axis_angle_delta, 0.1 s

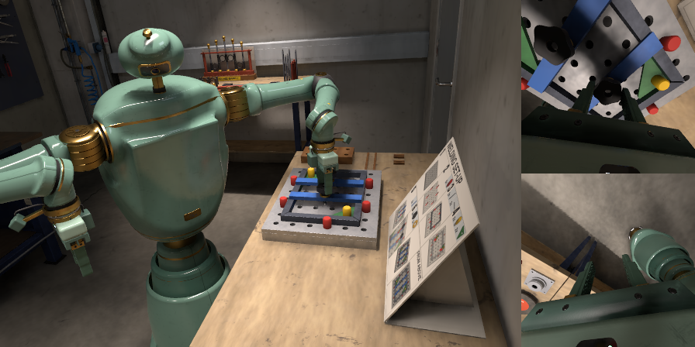R 366 -359 172, 1 0 -100, -100 1 -1, 50. L 406 332 103, 0 0 -100, 92 -39 0, 46. Base. Camera 1194 -438 674, -75 51 -42, 60 79 -10

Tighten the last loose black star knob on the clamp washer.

right position: 0.0 0.0 0.0
left position: 0.0 0.0 0.0; rotation: 0.00 0.00 -1.00 4.6; gripper: 3.8
